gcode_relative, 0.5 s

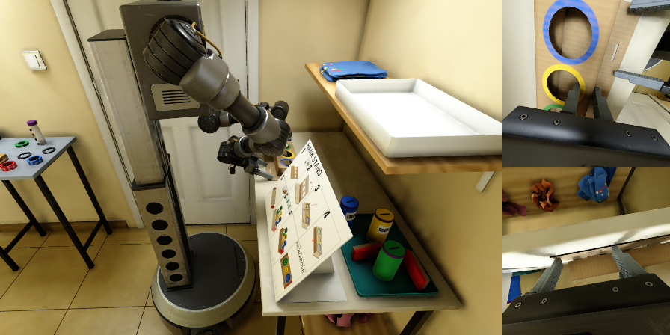R 351 58 17, 84 1 -54, -1 100 0, 91. L 417 137 52, 0 0 -100, -99 13 0, 24. Base. Camera 130 -869 700, 13 81 -57, 99 -17 -1

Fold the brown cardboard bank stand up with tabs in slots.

T2 G91 G1 X-26.7 Y4.1 Z-4.1 A0.3 B1.9 C-0.4 S12.3
